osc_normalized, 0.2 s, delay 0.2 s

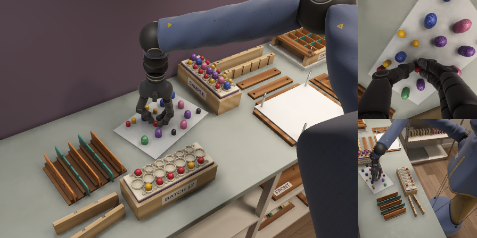R 831 122 35, 0 0 -100, -21 -98 0, 7, tips 0 -17 176, 15 9 178, -15 16 178. Camera -24 235 866, 70 -16 -69, -18 -98 4

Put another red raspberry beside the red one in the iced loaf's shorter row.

[0.002, -0.001, 0.020, 0.000, 0.000, 0.000, 1.00, 0.000, 0.000, 0.000, 0.000, 0.000, 0.000, 0.000, 0.000, 0.000]
